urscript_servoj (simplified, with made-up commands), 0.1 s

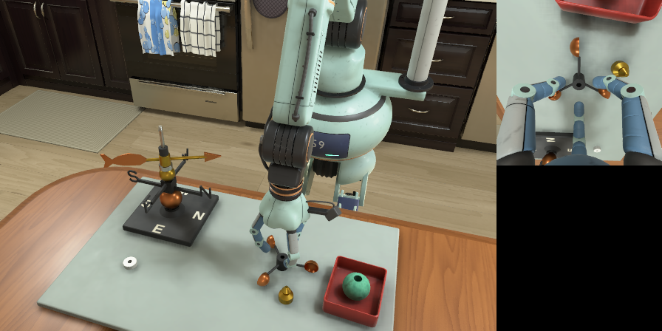R joints 0 38 106 0 28 25, 469 3 67, 1 0 -100, 91 -42 1, 48, tips 0 -32 146, 28 16 146, -28 16 146. Torso joints 275. Base. Camera 1069 143 720, -76 -27 -59, -33 94 -1
servoj([-0.0051, 0.6612, 1.8455, 0.0041, 0.4894, 0.4383])
rq_move(169)
set_thumb([0.000, -0.032, 0.146])
set_index([0.028, 0.016, 0.146])
set_middle([-0.028, 0.016, 0.146])
set_torso([0.275])
set_base([0.000, 0.000, 0.0000])

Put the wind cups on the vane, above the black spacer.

servoj([-0.0052, 0.6678, 1.8444, 0.0044, 0.4834, 0.4378])
rq_move(178)
set_thumb([0.000, -0.028, 0.146])
set_index([0.024, 0.014, 0.146])
set_middle([-0.024, 0.014, 0.146])
